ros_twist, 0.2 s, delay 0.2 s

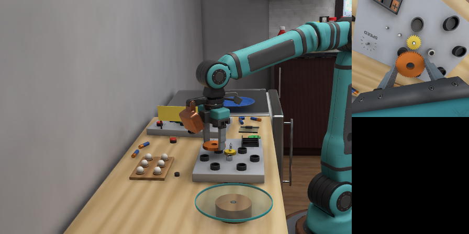R 438 308 934, 1 0 -100, -76 65 -1, 69. Camera 142 1534 1392, 31 -91 -28, -95 -31 -6

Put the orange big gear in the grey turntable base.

twist: {linear: {x: -0.042, y: 0.021, z: -0.009}, angular: {x: 0.00, y: 0.00, z: 0.15}}
gripper: {position: 0.059}
